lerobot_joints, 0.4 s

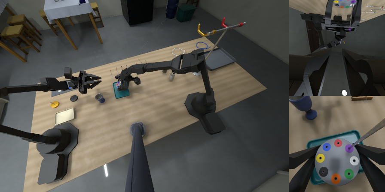R joints 58 36 79 23 35 142, 340 68 847, 9 57 -82, 99 -15 1, 66. L joints 22 8 134 107 77 -144, 323 160 979, -1 -100 0, 100 -1 0, 22. Camera -98 -16 1449, 45 -12 -88, -25 -97 0
{"right_j1.pos": 58.3, "right_j2.pos": 35.7, "right_j3.pos": 78.5, "right_j4.pos": 22.7, "right_j5.pos": 34.8, "right_j6.pos": 141.6, "right_grip.pos": 99, "left_j1.pos": 21.8, "left_j2.pos": 8.3, "left_j3.pos": 133.8, "left_j4.pos": 106.7, "left_j5.pos": 77.2, "left_j6.pos": -144.2, "left_grip.pos": 34}

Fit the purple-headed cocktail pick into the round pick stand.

{"right_j1.pos": 58.2, "right_j2.pos": 37.1, "right_j3.pos": 80.5, "right_j4.pos": 24.6, "right_j5.pos": 31.4, "right_j6.pos": 139.4, "right_grip.pos": 90, "left_j1.pos": 21.8, "left_j2.pos": 8.2, "left_j3.pos": 133.8, "left_j4.pos": 106.7, "left_j5.pos": 77.2, "left_j6.pos": -144.2, "left_grip.pos": 34}
